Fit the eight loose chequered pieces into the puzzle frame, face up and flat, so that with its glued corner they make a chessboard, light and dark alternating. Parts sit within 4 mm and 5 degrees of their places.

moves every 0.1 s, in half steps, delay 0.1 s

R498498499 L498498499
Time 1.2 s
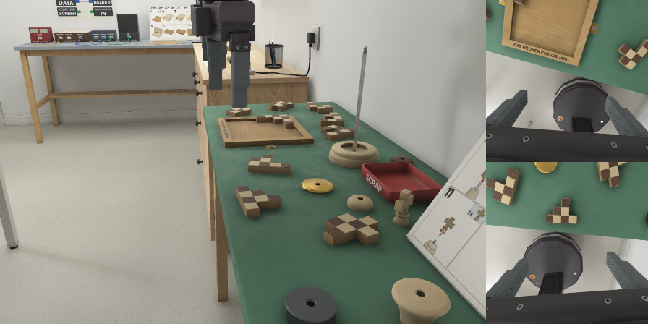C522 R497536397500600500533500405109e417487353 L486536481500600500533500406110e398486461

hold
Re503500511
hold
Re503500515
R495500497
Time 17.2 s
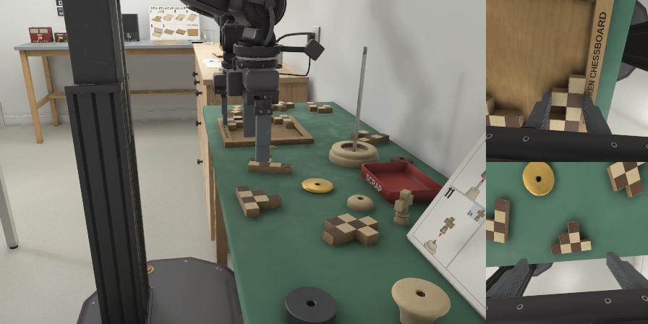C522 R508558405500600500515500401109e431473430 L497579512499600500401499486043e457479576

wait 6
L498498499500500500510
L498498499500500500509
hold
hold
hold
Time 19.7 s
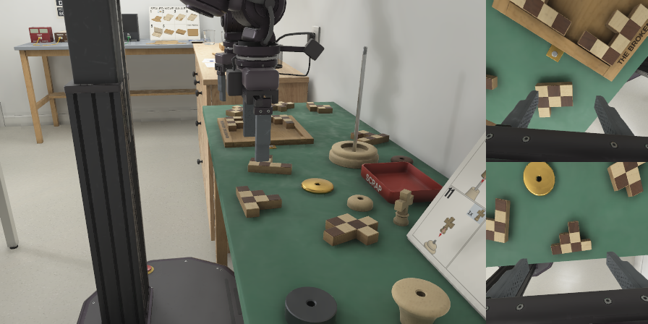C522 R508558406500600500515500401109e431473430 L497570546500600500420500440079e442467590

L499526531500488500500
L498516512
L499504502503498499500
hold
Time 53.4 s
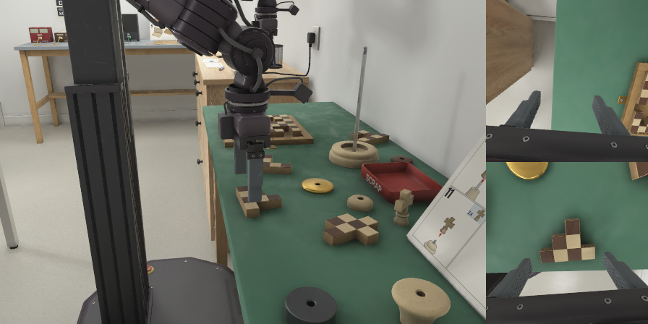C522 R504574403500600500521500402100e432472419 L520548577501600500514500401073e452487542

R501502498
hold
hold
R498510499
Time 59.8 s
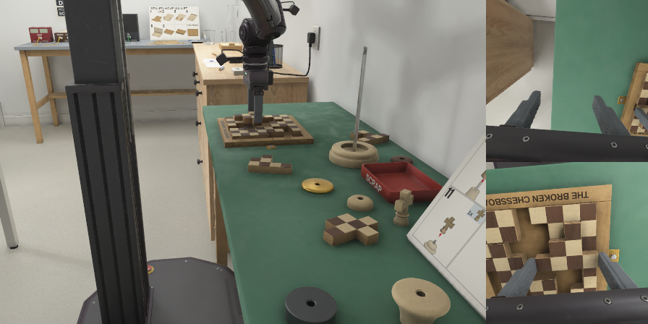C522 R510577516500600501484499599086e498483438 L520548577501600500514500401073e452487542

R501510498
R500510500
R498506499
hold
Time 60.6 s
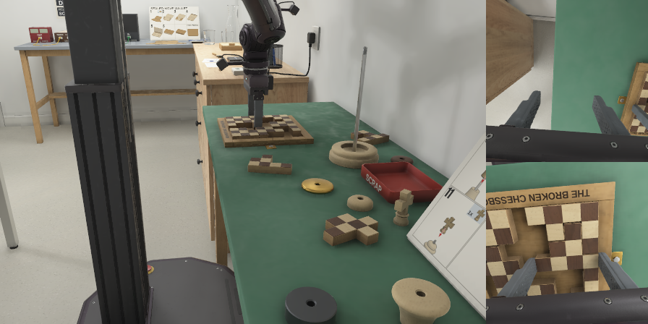C522 R510579516500600501485499599086e498483439 L520548577501600500514500401073e452486542

hold
R499498497
hold
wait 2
R497480497
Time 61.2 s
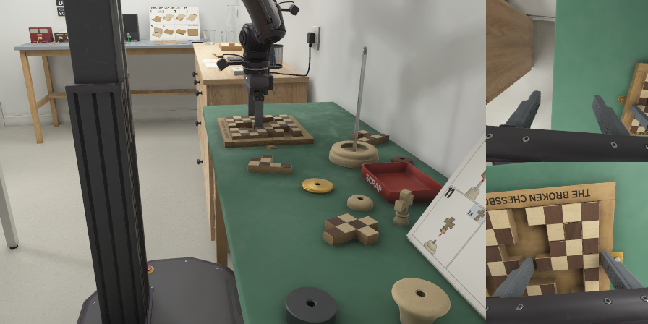C522 R510579516500600501485499599095e498483439 L520548577501600500514500401073e452487542

R498460493
R501456477498502499500
R502462454498506499484
R502472425500510500500
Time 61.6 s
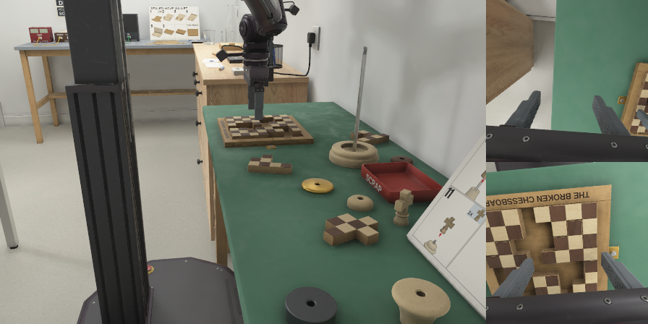C522 R511571513500600500486500599095e496484431 L520548577501600500514500401073e452487542

R504484399500512500500
R505490384500514500500 L499498497
R506494380499516502500
R506498380499516502500e473478406
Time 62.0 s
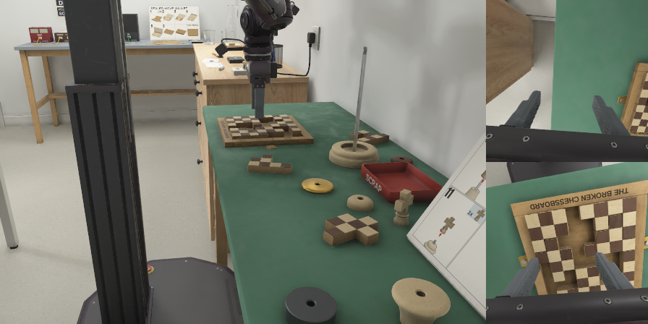C522 R512567491501600501496499600079e491482410 L520548577501600500514500401073e452487542

R504502380500514500500e477470405
R504508380498514499500e484462409
R505512384498514499500e488456419
R507514391500514500500
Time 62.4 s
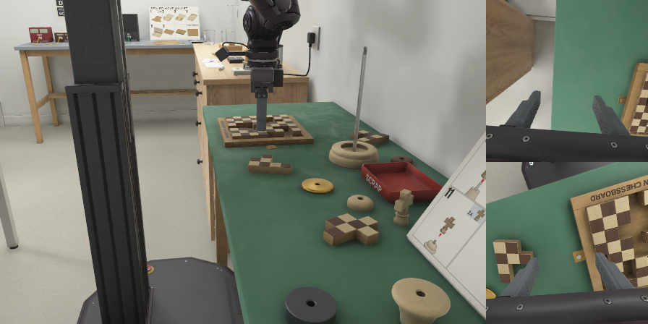C522 R513568464500600500507500600079e487474390 L520548577501600500514500401073e452487542

R504518405500512500500
R502524434500508500500
R501526463500506500500
R500518485
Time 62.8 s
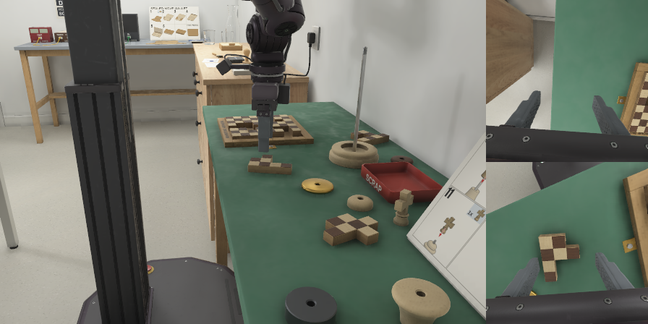C522 R514573446500600500515500599079e486468381 L520548576501600500514500401073e452487542

hold
hold
R498498499
R498500499
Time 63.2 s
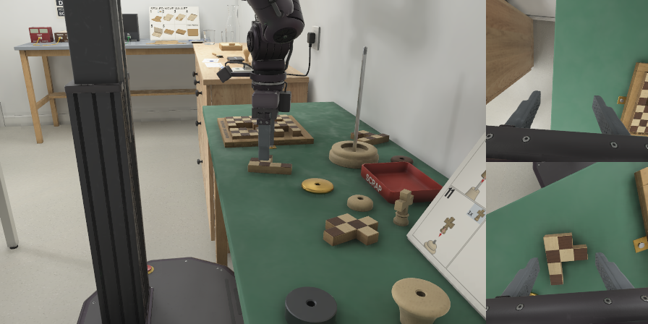C522 R515575446500600500516500599079e486468381 L520548577501600500514500401073e452487542

R496510499
R496520501
R497522501
R500520500
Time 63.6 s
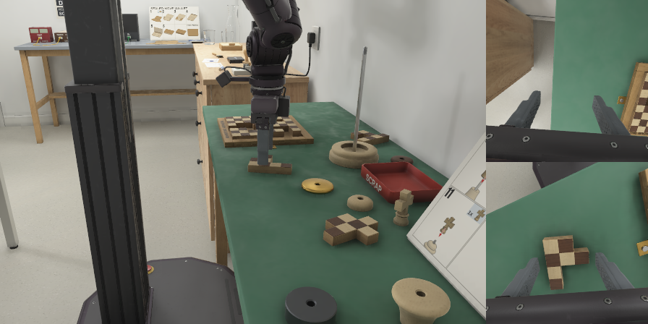C522 R514578445500600500516500599079e486469382 L520548577501600500514500401073e452487542

R498512499
hold
hold
R498498499500500500473
R498500499
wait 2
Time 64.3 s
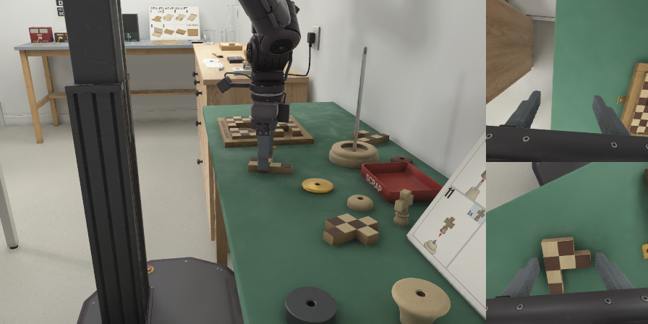C522 R514580445500600500516500599079e487469383 L520548577501600500514500401073e452487542

hold
hold
hold
hold
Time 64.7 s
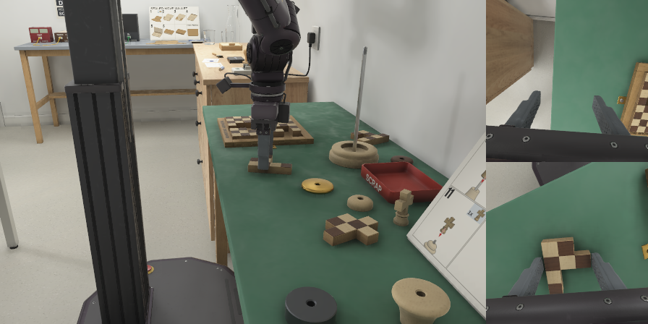C522 R514580445500600500516500599064e487469383 L520548577501600500514500401073e452487542

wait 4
R497500501
hold
hold
hold
R499482502
R499462504
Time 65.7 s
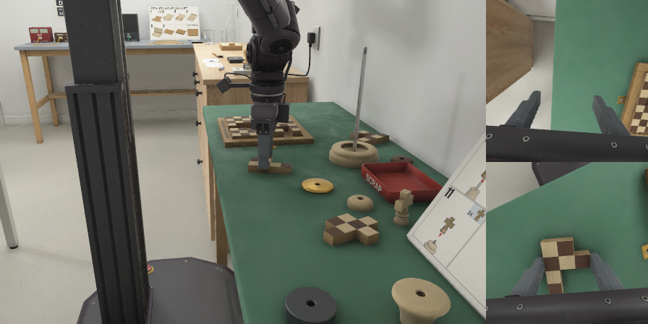C522 R514580446500600500516500599064e487469383 L520548577501600500514500401073e452487542

R500454515500508500500
R503456532500518500500
R506464563500532500500
R506474588498544499500
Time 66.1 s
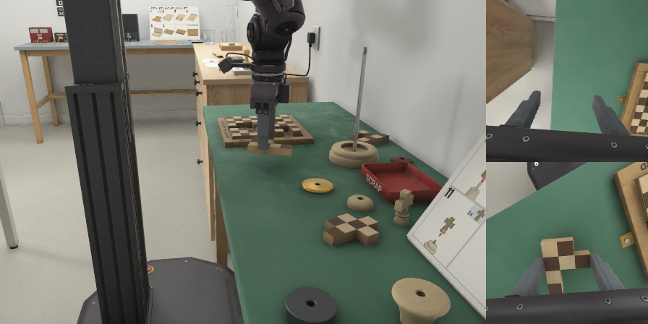C522 R515569453500600501530499595064e485471385 L520548576501600500514500401073e452487542

R508480603498552499500e473558586
R510482608500556500500
R508484609500558500500
R510488610500558500500
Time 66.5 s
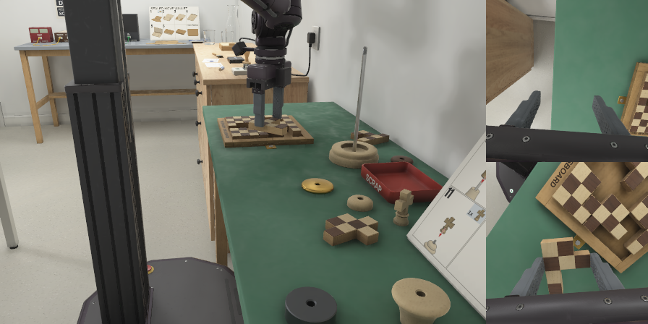C522 R517566474500600500562500578064e480480400 L520548577501600500514500401073e452487542

R512494609501558498500
R510498608501556498500
R508500607500556500500
R510504602500552500500
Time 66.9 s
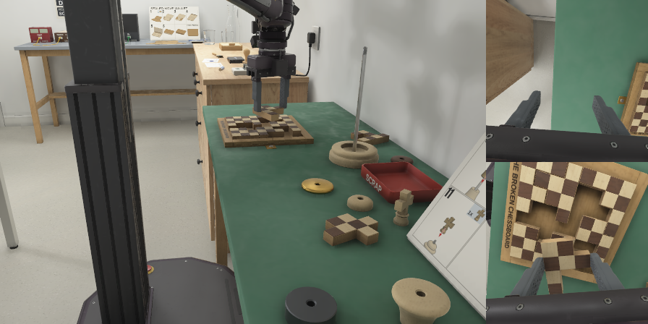C522 R520565501499600499592501539064e482486425 L520548577501600500514500401073e452487542

R509512580501542498500
R506520556501530498500
R502528528503516499500
R500532508503506499500
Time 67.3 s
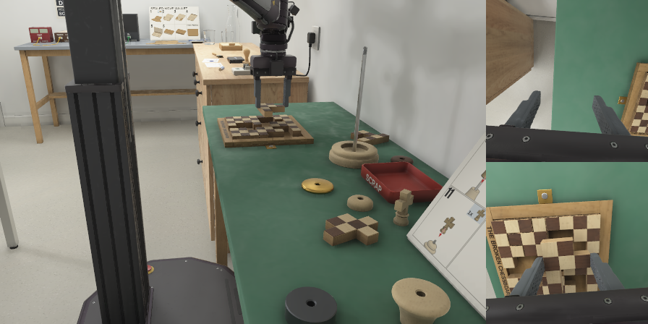C522 R521570515500600499599500516064e486486438 L520548577501600500514500401073e452487542

R498522499
hold
R499498497500500500500
R499498497
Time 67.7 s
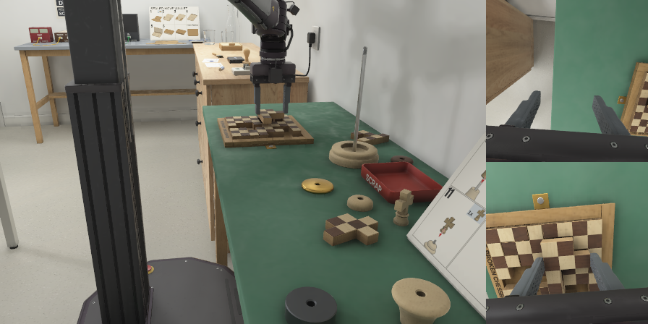C522 R522573515500600500599500515064e487485439 L520548577501600500514500401073e452487542

hold
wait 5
R499500496
hold
R497498497
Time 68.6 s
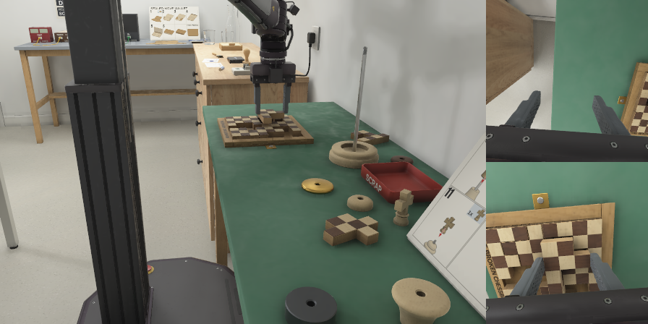C522 R522573515500600499599500515064e487485439 L520548577501600500514500401073e452487542

hold
hold
R500502500
R501504498
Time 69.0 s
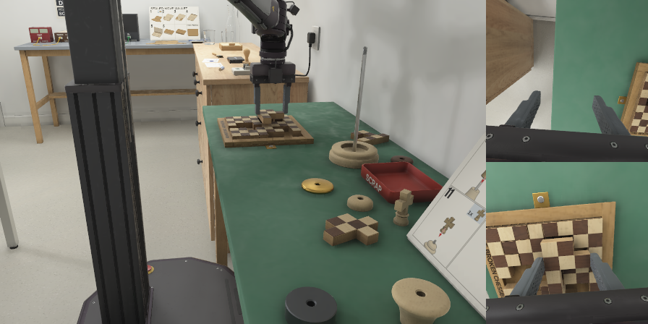C522 R521573515500600499599500515064e487485439 L520548577501600500514500401073e452487542

R499506497
R499508497
R498506499
R498506499
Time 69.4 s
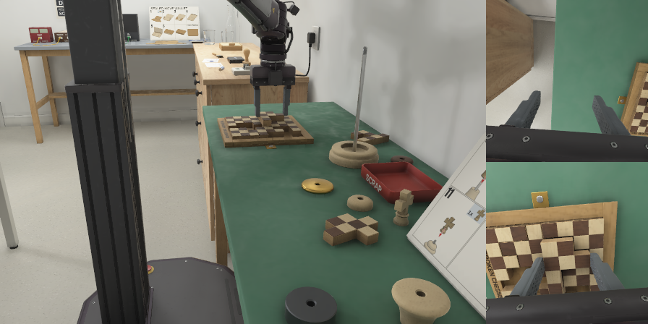C522 R521575515500600499599500515064e488485439 L520548577501600500514500401073e452487542

R499508497
R499508497
R501506498
R499506497
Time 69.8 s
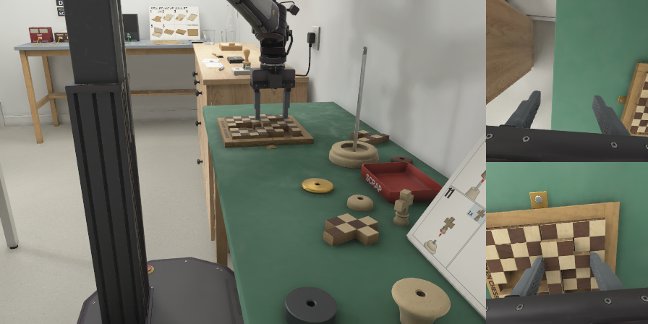C522 R521577515500600499599500515064e488485440 L520548577501600500514500401073e452487542

hold
hold
hold
R499500497500500500510
R499500497500500500509
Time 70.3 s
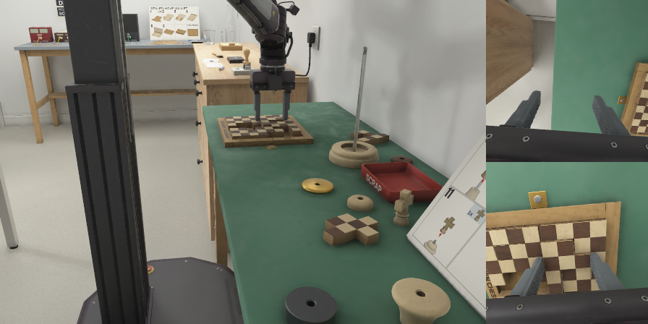C522 R521577515500600499599500515064e488485440 L520548577501600500514500401073e452487542

hold
hold
hold
hold
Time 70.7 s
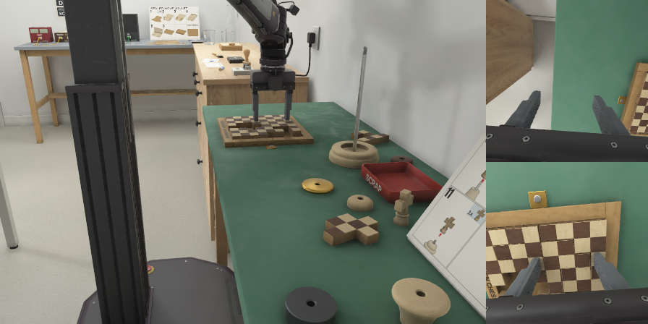C522 R521578515500600499599500515073e488485440 L520548577501600500514500401073e452487542

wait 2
R499480497
R503462497502502501500
R516458490502510501500
R531462482500520500506
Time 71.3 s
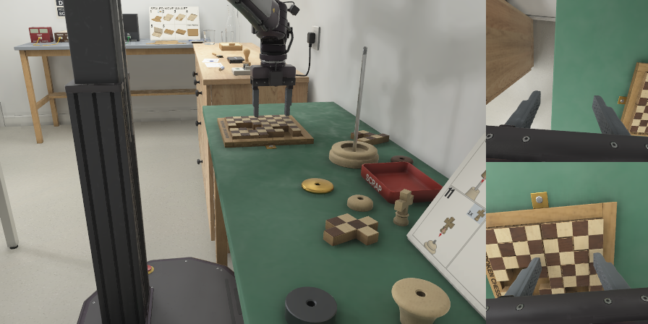C522 R522573515500600500599500514073e487485439 L520548577501600500514500401073e452487542

R556472469500536500500
R580482458501550498500
R595490452500556500500
R600494449500560500500
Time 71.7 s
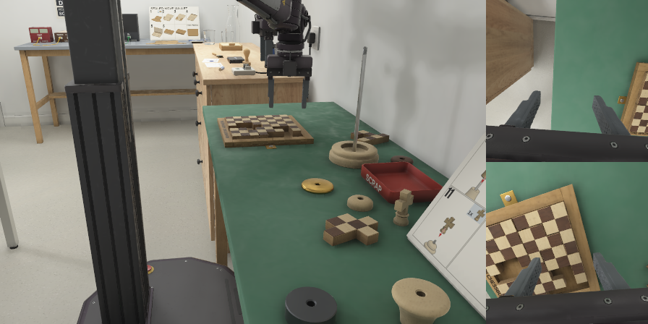C522 R537567508500600500598500482079e487486437 L520548577501600500514500401073e452487542

R597498451500562500500
R595504450501560498500
R597510451499560497500
R595514452498558499500
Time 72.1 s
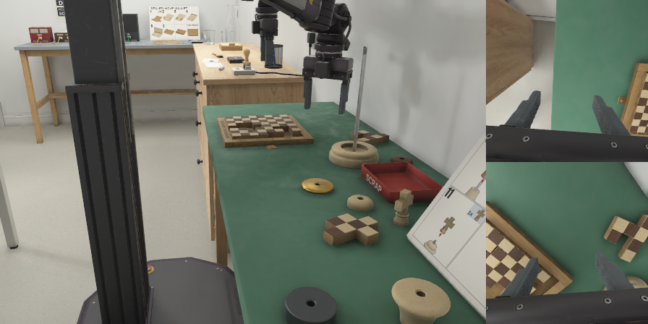C522 R556567498500600501583500444079e492484440 L520548577501600500514500401073e452487542

R580516460500548500500
R560516468501538498500
R536520478501524498500
R519522487501512498500
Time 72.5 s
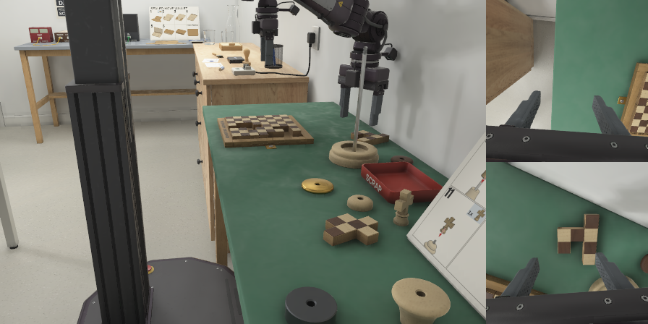C522 R575572489500600500554500416079e505479447 L520548577501600500514500401073e452487542

R506512494
hold
hold
R497500497
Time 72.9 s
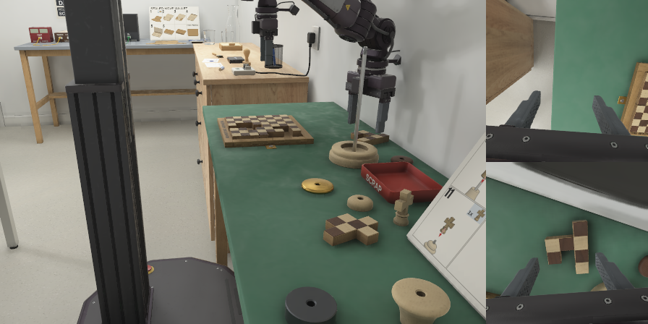C522 R577574488500600500552500414079e507478447 L520548577501600500514500401073e452487541

R499502497
R499510496
R499518496
R499522496
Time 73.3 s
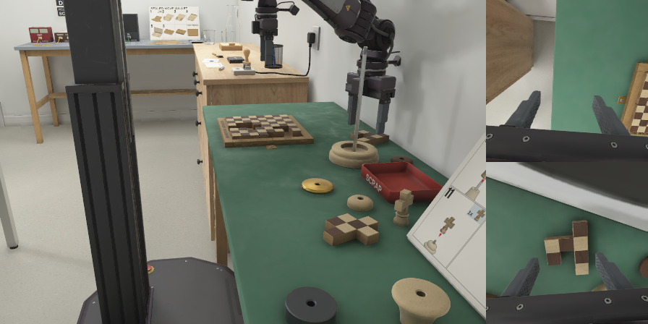C522 R577576488500600500552500415079e508477448 L520548577501600500514500401073e452487542

R499520497500500500500
R496512499
hold
hold
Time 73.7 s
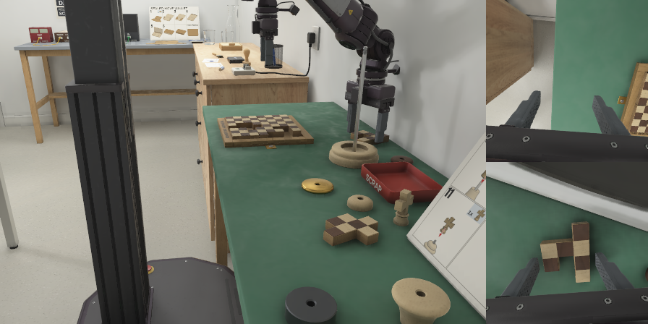C522 R577580488500600500552500415079e511475450 L520548577501600500514500401073e452487542

R497498495500500500473
hold
R499498497
hold
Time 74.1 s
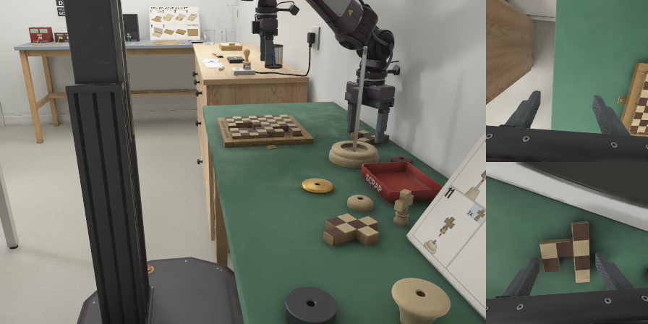C522 R577580487500600500552500415072e511475450 L520548577501600500514500401073e452487541

hold
hold
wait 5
R497496497
hold
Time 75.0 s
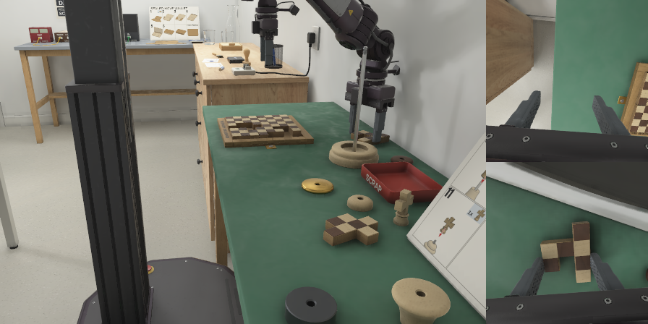C522 R577580488500600500552500415064e511475450 L520548577501600500514500401073e452487541

hold
hold
R498480499
R496462499
R488456498500502500500
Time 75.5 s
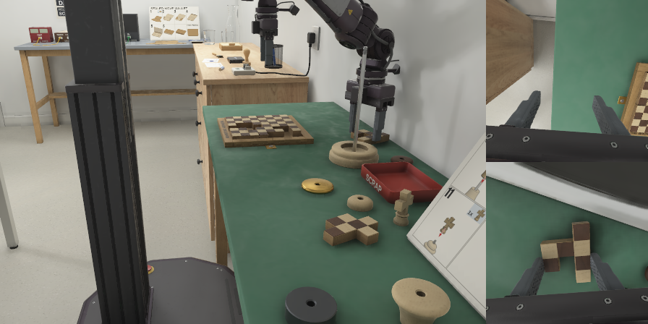C522 R577578488500600500552500415064e508477448 L520548577501600500514500401073e452487541

R479458500500504500500
R458466501500510500500
R436474505500514500500
R412476508500518500500
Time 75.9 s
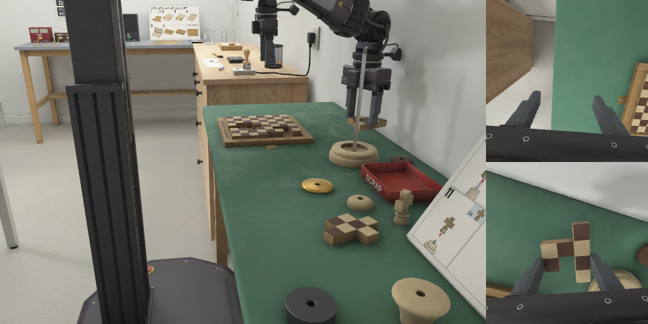C522 R570569488500600500547500412064e495483443 L520548577501600500514500401073e452487541

R396478510499522502500
R390484510499524502500
R390490510500526500500
R391498512500524500500
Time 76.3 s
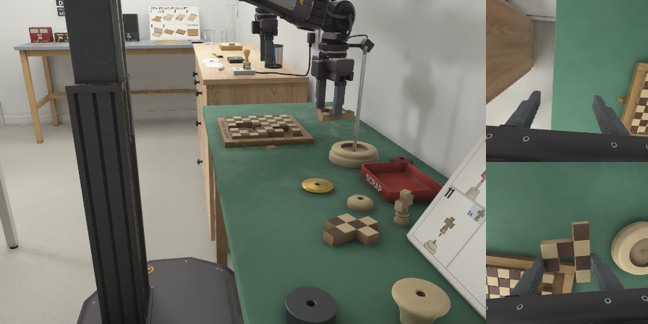C522 R551565490500600500534500406064e481486438 L520548577501600500514500401073e452487541

R396506510500522500500
R416516507500518500500
R440524504502514501500
R466532502501508503500
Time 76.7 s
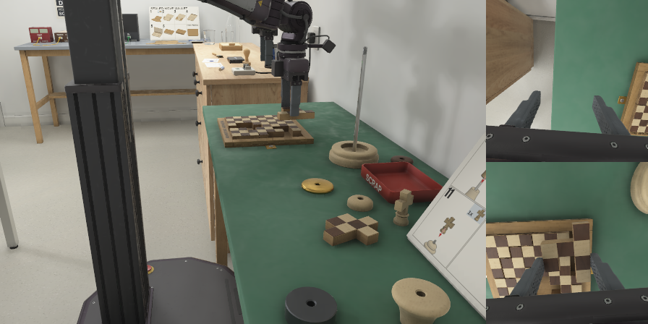C522 R528567493500600500517500401064e467486431 L520548577501600500514500401073e452487542

R487534500
R498522499500500500500
hold
hold
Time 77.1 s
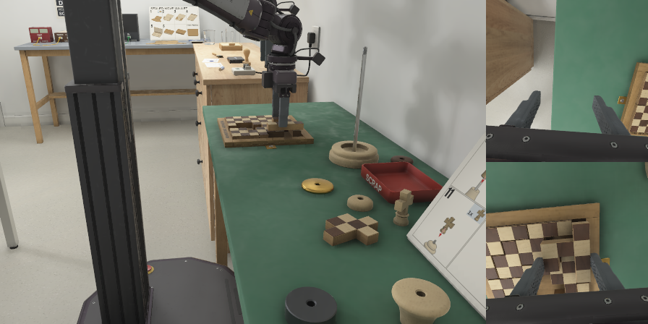C522 R525573493499600500514500401064e467486433 L520548577501600500514500401073e452487542

hold
hold
hold
hold
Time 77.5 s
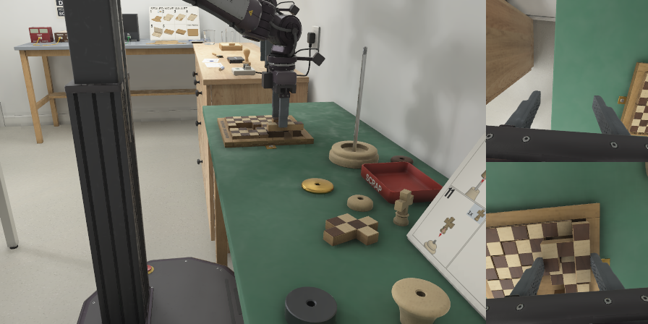C522 R525573493500600500514500401064e467486433 L520548577501600500514500401073e452487542

hold
hold
R501500498
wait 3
R498500499
R499504497
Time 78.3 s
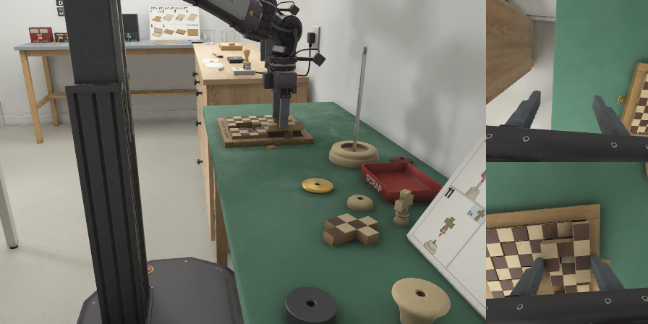C522 R525573493500600500514500401064e467486433 L520548577501600500514500401073e452487542

R499506497
R499508497
R499510497
R499510497
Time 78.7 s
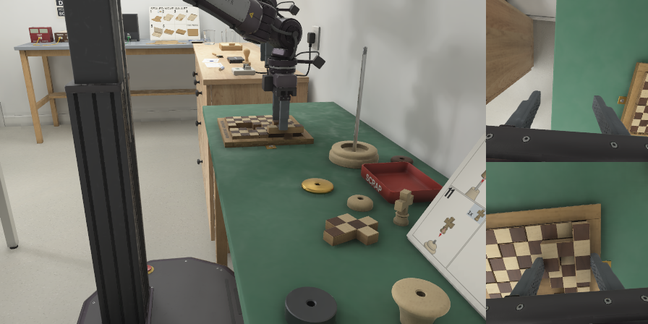C522 R525575493499600500514500401064e467486434 L520548577501600500514500401073e452487542

R498508499
R498508499
R499506497
R499502497
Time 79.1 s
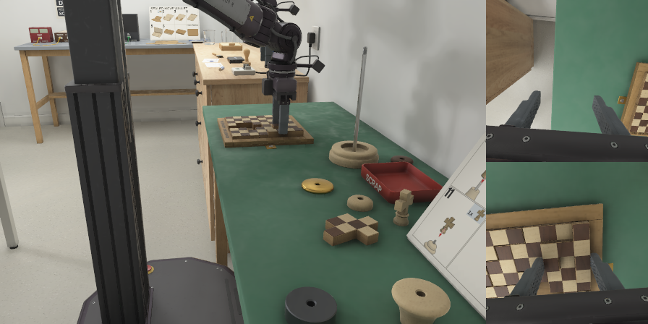C522 R525577493500600500514500401064e467486435 L520548577501600500514500401073e452487542

hold
R498500499
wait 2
R499498497500502500510
R499498497500502500509
